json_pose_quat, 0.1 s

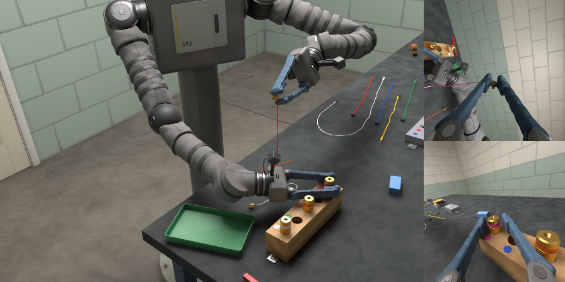R 695 160 898, 29 95 -9, 96 -29 0, 38. L 587 67 1123, 62 -77 -14, -21 -34 92, 12. Camera 1484 -338 1594, -83 21 -52, 28 96 -8
{"right": {"position": [0.695, 0.160, 0.898], "rotation": [0.402, -0.594, -0.437, -0.543], "gripper": 0.038}, "left": {"position": [0.587, 0.067, 1.123], "rotation": [0.562, 0.748, 0.110, 0.335], "gripper": 0.012}}

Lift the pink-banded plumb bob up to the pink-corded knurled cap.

{"right": {"gripper": 0.000}, "left": {"gripper": 0.000}}
